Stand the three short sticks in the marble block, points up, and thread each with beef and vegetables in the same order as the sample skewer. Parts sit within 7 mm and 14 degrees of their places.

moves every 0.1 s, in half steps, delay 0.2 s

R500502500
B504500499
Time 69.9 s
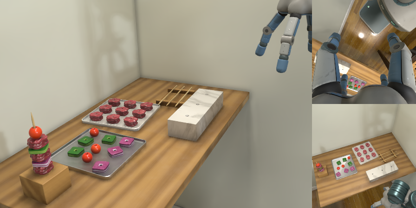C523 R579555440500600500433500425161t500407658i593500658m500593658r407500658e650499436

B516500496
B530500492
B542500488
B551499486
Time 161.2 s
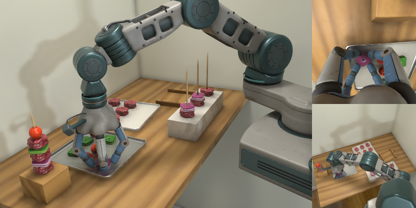C523 R459619440500600500478500598041t500469657i529500657m500529657r471500657e522529465

Ri495500500m500495500
Rt500501500i499500500m500499500r501500500
Rt500503498i494500498m500494498r506500498
Ri493500497m500494497r507500497
R508484506
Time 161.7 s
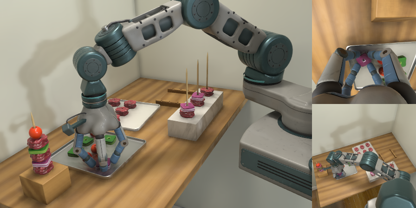C523 R459618440500600500478500598036t500472658i527500658m500527658r473500658e522529465

R517450516r506500498
R531428533500502500500r505500498
R548428549500504500500
R559436559499504498500
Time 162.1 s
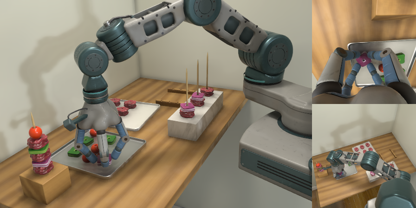C523 R461611442499600500479500598034t500473657i526500657m500526657r473500657e527523468

R562438564499504498500
R560438565499504498500
R560438563
R560438563499504498500
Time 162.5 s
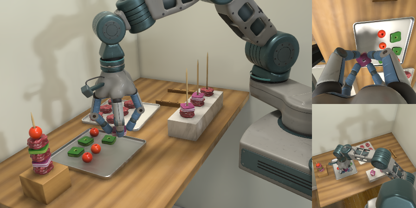C523 R472599453499600500481500598034t500473657i526500657m500526657r473500657e538515475

R560438563
R562438562501504498500
R562442562501504498500
R562446564500504500500
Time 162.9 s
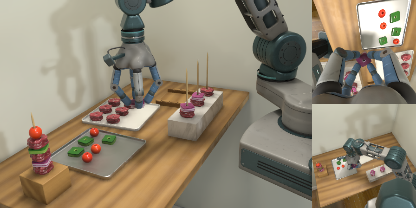C523 R485585466499600499484500599034t500473657i526500657m500526657r473500657e554507483

R563448566500504500500
R563452566501504498500
R563458566501504498500
R563462566499504498500
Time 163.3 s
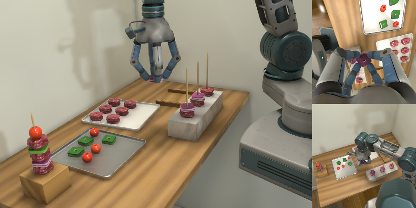C523 R500572482499600500487500599034t500473657i526500657m500526657r473500657e574501490

R565466568499504498500
R565472568501504498500
R563474568501504498500
R563478568499504498500
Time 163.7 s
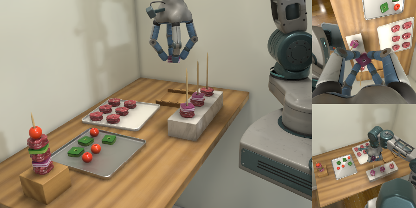C523 R513563496499600500489500599034t500473657i526500657m500526657r473500657e587499492

R565484568500504500500
R565488566
R565490566499504498500
R563494566499504498500
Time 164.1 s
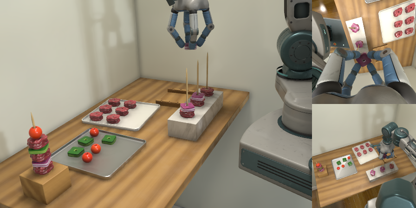C523 R525559509499600500492500600034t500473657i526500657m500526657r473500657e596499492

R560498565
R556500558502504499500
R546500548
R529500532
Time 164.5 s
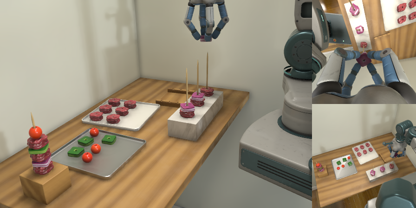C523 R540558524500600500494500600034t500473657i526500657m500526657r473500657e605498491

R514502515
hold
hold
hold
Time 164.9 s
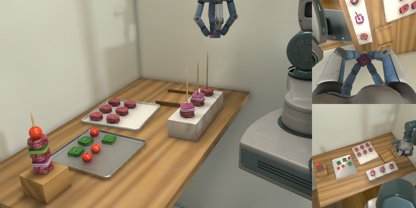C523 R546557530500600500495500600034t500473657i526500657m500526657r473500657e607498491

hold
R486514485
R473524470
R467530461
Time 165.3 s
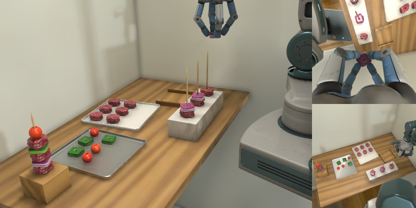C523 R546557530500600501495499600034t500473657i526500657m500526657r473500657e606498491

R469530463
R481532476
R491534488
R499538496
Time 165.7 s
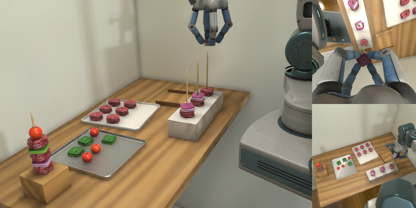C523 R539563522500600501495499600034t500473657i526500657m500526657r473500657e604498491

R500542500
R501560502
R501580502
R499590502
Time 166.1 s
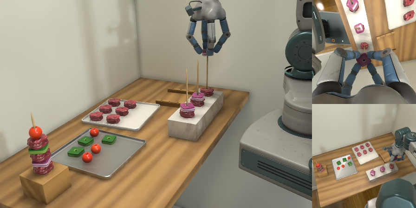C523 R539572521500600501495499600034t500473657i526500657m500526657r473500657e603498491

R499590502e481510515
R501574502
R504554499
R498530501
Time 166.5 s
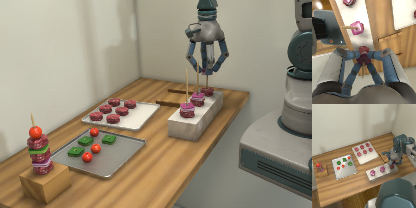C523 R539590522501600500495500600034t500473657i526500657m500526657r473500657e599500494

hold
hold
hold
hold
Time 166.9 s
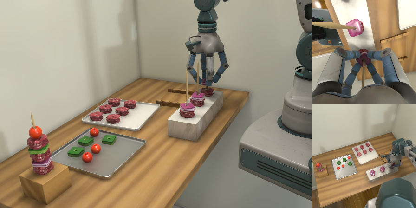C523 R539595522500600501495499600034t500473657i526500657m500526657r473500657e598500495

R500500500t500502499i497500499m500498499r503500499
R500494500t500499500i499500500m500499500r499500500
R500472500t500498500i502500500m500502500r498500500
R500448500t500496500i504500500m500504500r496500500
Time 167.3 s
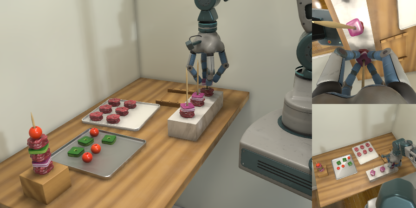C523 R539595522500600501495499600035t500472657i527500657m500526657r473500657e598500495

R500420500t500496500i505500500m500505500r496500500
R498402501i505500500
R490396503m500503500r498500500
R474404505498498499500
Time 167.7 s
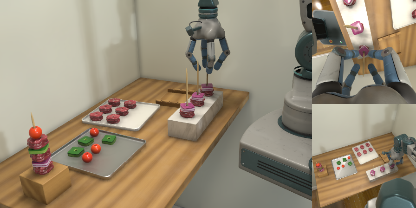C523 R539578522499600501495499600044t500468657i531500658m500531657r468500657e603499492

R440444509499494498500r499500500
R409488516499490498500m500501500
R393522518499488498500
R395540517500490500500
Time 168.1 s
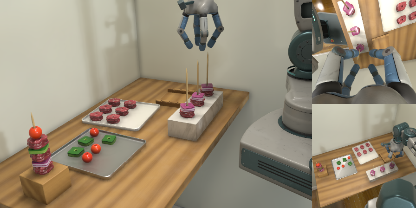C523 R527565524500600500491500600046t500467657i533500658m500533657r467500658e594500496

R401552516501490502500
R403558515501488502500
R405564517502488501500e409538524
R409568516502488501500
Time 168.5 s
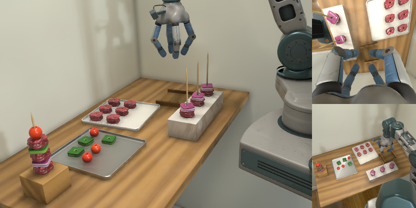C523 R506575528500600499483501599047t500467657i533500658m500533657r467500658e573504502

R413572515501488502500
R413574515501488502500
R413576515501490502500
R417578514502490501500
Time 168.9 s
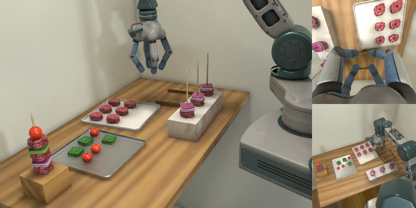C523 R490587530501600499476501597047t500467657i533500658m500533657r467500658e559511506

R426582511502490501500
R442580509501492502500
R467552507
R488522503
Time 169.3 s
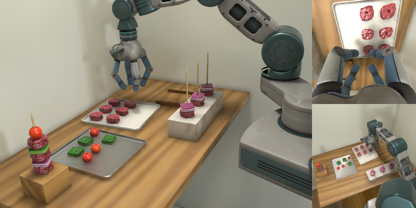C523 R473603533501600500469501595047t500467657i533500658m500533657r467500658e541522509

hold
hold
hold
R500518500
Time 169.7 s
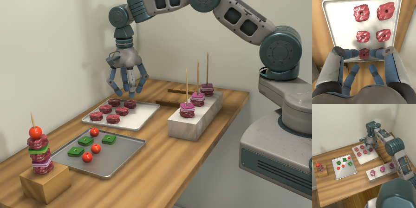C523 R470607534500600500469500595047t500467657i533500658m500533657r467500658e536526509

R501534502
R501542502
R501540502e497520505
R500534500
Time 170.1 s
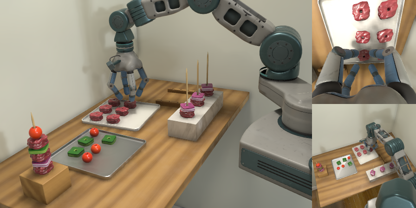C523 R471613534500600500469500595047t500467657i533500658m500533657r467500658e535528510

R500528500
R500516500
hold
R500502500
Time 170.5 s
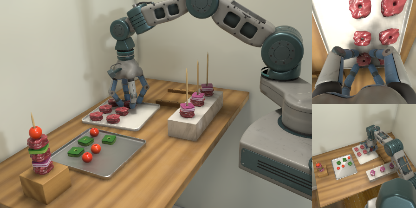C523 R470618534500600500469500595047t500467657i533500658m500533657r467500658e535531511

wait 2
Rt500505500i495500500m500495500r505500500
hold
Rt500505500i495500500m500495500r505500500
Rt500502500i499500500m500495500r501500500
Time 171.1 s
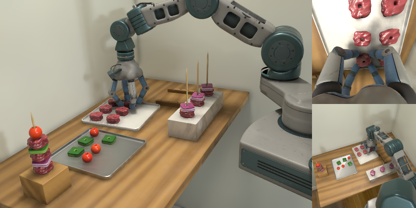C523 R470618534500600500469500595040t500471657i531500658m500530657r470500658e535531511

Rt500499500m500495500r500500499
Rt500502499i495500498m500498499r505500498
Rt500505498i491500497m500495497r509500497
Rt500506498
R505482497
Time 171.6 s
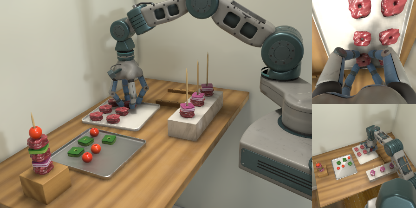C523 R470618534500600500469500595037t500472657i530500658m500527657r471500657e535531511

R513446488r507500498
R528422474
R544420462500502500500
R552424453500504500500
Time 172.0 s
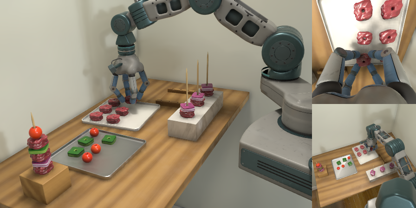C523 R472611532500600500469500595036t500472657i529500658m500527657r471500657e537528510

R557426450
R557428450499502498500
R557432450499504498500
R557434448
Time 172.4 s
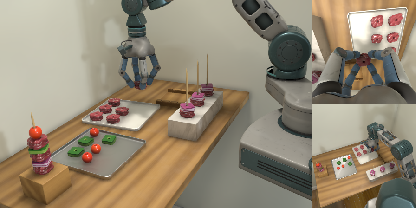C523 R485592521499600501470499596036t500472657i529500658m500527657r471500658e554513502

R557436448
R557438448499502498500
R559440449499504498500
R559442447
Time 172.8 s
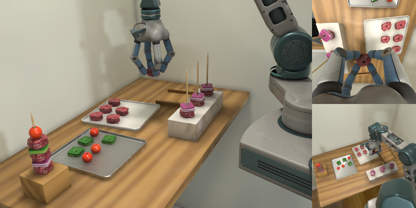C523 R497578510499600501473499596036t500472657i529500658m500527657r471500658e568505497

R559446447498502499500
R559450447498504499500
R561452447
R560456445499502496500
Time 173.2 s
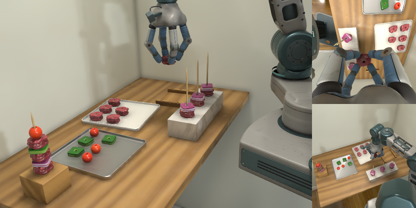C523 R509566499499600500475499597036t500472657i529500658m500527657r471500658e582500493

R560460445499502496500
R545472457499502498500
R524486479
hold
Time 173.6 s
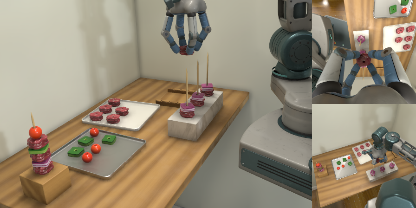C523 R520558489499600500476500597036t500472657i529500658m500527657r471500658e591498491

R498502501
hold
R499504498
R493516487
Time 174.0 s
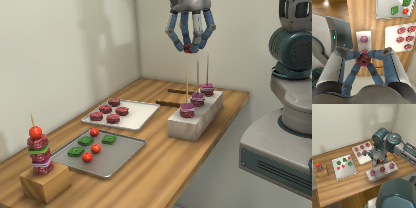C523 R522557488500600500477500597036t500472657i529500658m500527657r471500658e594498491

R485530475
R483536474
R486538477
R492534486
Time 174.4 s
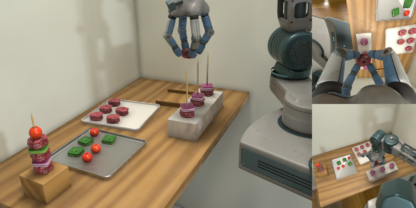C523 R519562484500600500477500597036t500472657i529500658m500527657r471500658e591498491

R498532494
R500538500
R500548500
R500564500
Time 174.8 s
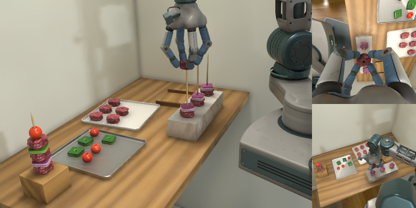C523 R518569482500600500477500597036t500472657i529500658m500527657r471500658e590498491

R499578498e490508492
R499586498
R499584498
R498568501
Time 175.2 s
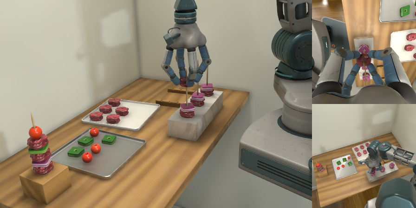C523 R518584482500600500477500597036t500472657i529500658m500527657r471500658e587500490

R500548500
R502526499
hold
hold
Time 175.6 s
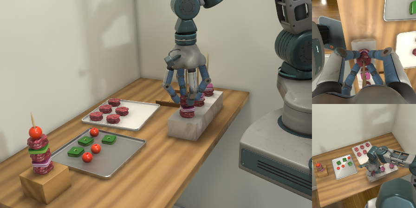C523 R518595482500600500477500597036t500472657i529500658m500527657r471500658e583501489

hold
R500500500t500502499i496499499m500498499r504499499
R500494500t500499500i499500500m500499500r500500499
R500476500t500498500i502500500m500502500r498500500
R500454500t500496500i504500500m500504500r496500500
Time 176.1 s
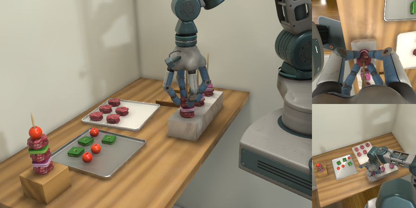C523 R518595482500600500477500597037t500472657i529500658m500528657r471500658e584501489

R500430500
R499412502
R491406506m500502500
R479416514
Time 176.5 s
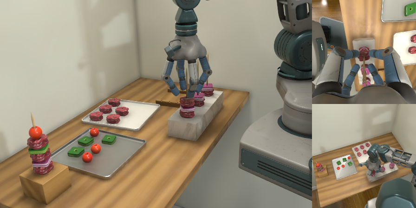C523 R518583482499600500476500597044t500468657i533500658m500531657r467500658e588499490

R456462530499502498500
R436512546499504498500
R425544553502506499500
R424552551502506499500
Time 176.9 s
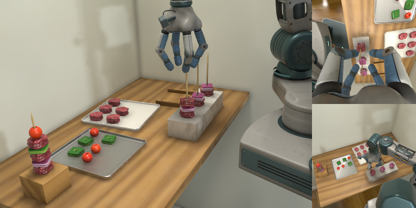C523 R512570486500600500477500597046t500468657i533500658m500532657r467500658e582500491

R428556550500504500500
R427558552501504502500e428536517
R429556552501506502500e428538519
R429556552501506502500
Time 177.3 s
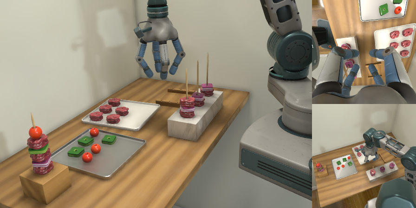C523 R498579496501600499481501598046t500468657i533500658m500532657r467500658e569503493

R426556550501506502500
R426558550
R429556552503504503500
R428558550503506503500
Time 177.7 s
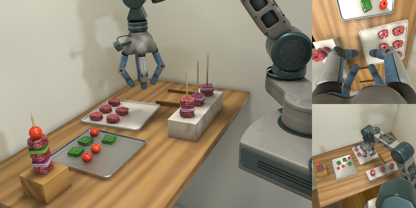C523 R481591508501600499485501599046t500468657i533500658m500532657r467500658e548514498

R437564543
R449566536501504502500
R472544520
R491518506
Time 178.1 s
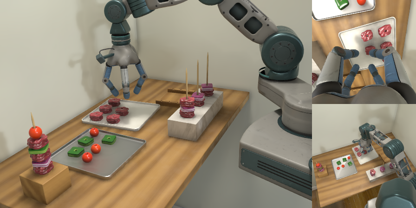C523 R467604518500600500488500599046t500468657i533500658m500532657r467500658e534524502

hold
hold
hold
R498518501
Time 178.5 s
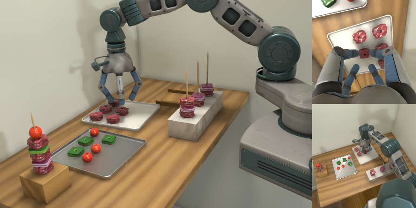C523 R465607519500600500489500599046t500468657i533500658m500532657r467500658e533525503

R497534503
R497542503e491520504
R497540503e491520504
R500534500e495518503
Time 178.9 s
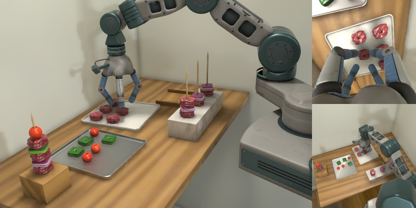C523 R464612520500600500489500599046t500468657i533500658m500532657r467500658e532527503

R500528500e494508502
R500516500e498504501
hold
hold
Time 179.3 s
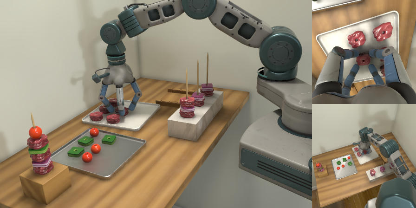C523 R464618520500600500489500599046t500468657i533500658m500532657r467500658e531530504

hold
hold
Rt500505500i493500499m500496500r506500499
hold
Rt500505500r505500500
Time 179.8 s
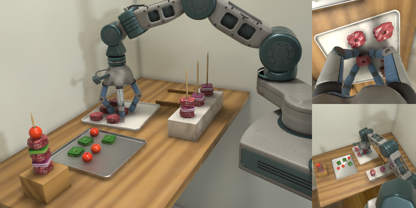C523 R464618520500600500489500599046t500468657i533500658m500532657r467500658e531530504

Rt500499500i500500499m500496501r499500500
Rt500499500
Rt500501500i499500500m500501500r502500500
Rt500505499i493500499m500496498r507500498
Rt500506498i492500498m500494497r509500497
R508482498
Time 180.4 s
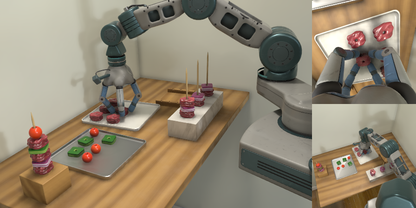C523 R464618520500600500489500599039t500471658i530500658m500528658r469500658e531530504

R520446497i493500497
R538422494r506500498
R557420489500502500500
R571424486499504498500
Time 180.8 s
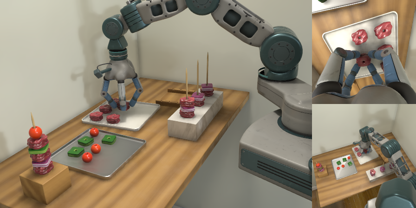C523 R467611519499600500489500599036t500472657i529500657m500527657r471500657e533527503

R575426487
R577428486499502498500
R577430486499504498500
R577432486
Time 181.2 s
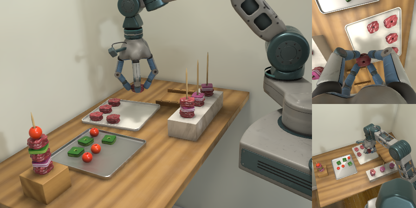C523 R483592516499600500491499600036t500472657i529500657m500527657r471500657e553512500

R577436486499502498500
R577438486499502498500
R578440484499504498500
R579444486
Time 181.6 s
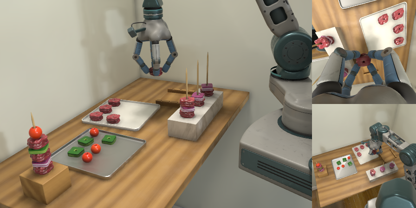C523 R498580514499600501493499600036t500472657i529500657m500527657r471500657e566506498

R579446486498502499500i493501498r507501498
R579448486498502499500i493501498r507501498
R579452486499504498500i493501498r507501498
R579456486i493501497m500495498r507501498
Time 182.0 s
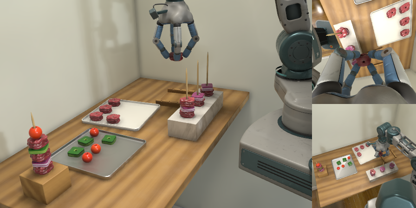C523 R517566510499600500495500600036t500472657i529500657m500527657r471500657e588500494

R581460485499502498500i493501497r507501498
R563470490i493501497r507501497
R531486494i493502498r507502498
Ri493502498r507502498
